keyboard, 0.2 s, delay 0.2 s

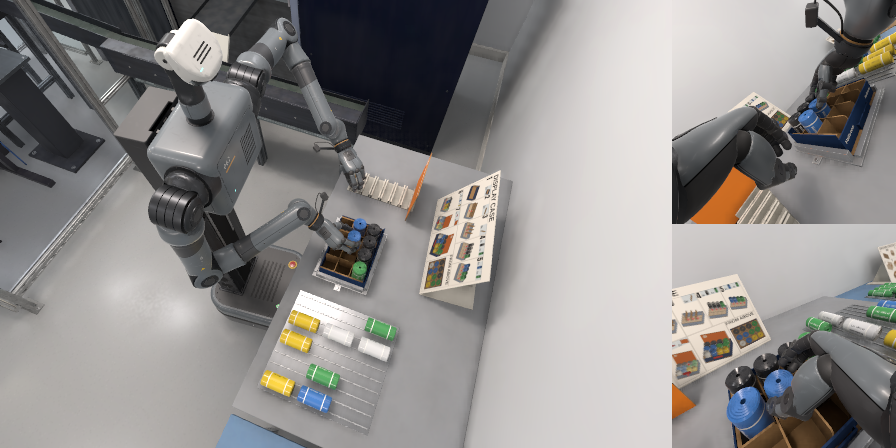R 80 1169 587, 70 66 26, 36 -2 -93, 50, tips 17 14 124, 27 80 125, 6 80 124, -13 40 66. L 87 1147 792, 22 91 -36, -46 42 78, 20, tips 17 -29 123, 25 -65 124, 6 -65 124, -13 -40 66. Base. Camera 1275, 2 88 48, 100 -2 0

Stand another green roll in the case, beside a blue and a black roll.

R> d2 r17 s8 k5 q5 l5
